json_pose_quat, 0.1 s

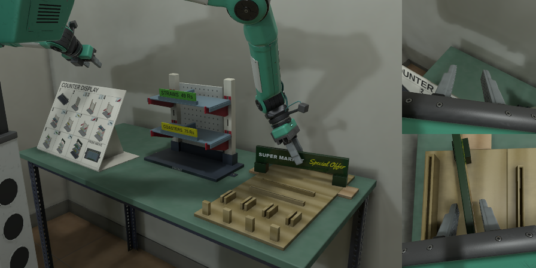R 365 -764 65, -10 -49 -86, -98 20 0, 35. L 494 37 335, 86 1 -51, 0 -100 -1, 42. Base. Camera -771 -791 478, 91 28 -29, 29 -96 -2
{"right": {"position": [0.365, -0.764, 0.065], "rotation": [0.201, 0.611, -0.748, 0.165], "gripper": 0.035}, "left": {"position": [0.494, 0.037, 0.335], "rotation": [0.005, -0.868, 0.001, -0.497], "gripper": 0.042}, "base": [0.000, 0.000, 0.000]}

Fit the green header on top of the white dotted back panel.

{"right": {"position": [0.366, -0.764, 0.065], "gripper": 0.000}}
